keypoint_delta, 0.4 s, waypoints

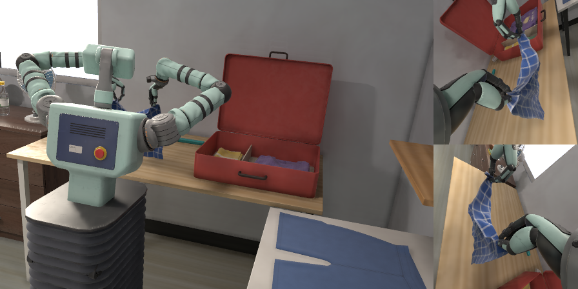R -255 416 1795, 4 100 -8, -50 9 86, 0, tips 14 37 102, 18 48 105, 3 48 104. L -438 417 1842, -8 100 -4, -86 -9 -50, 0, tips 11 -39 101, 18 -46 104, 4 -43 103. Base. Camera 748, 2 31 95, 100 -8 0

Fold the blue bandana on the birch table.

R497500501500500499500500499t502521489i498481491m501493497 L497500501496500497504501502t505481489i498515492m499504498 B500610499
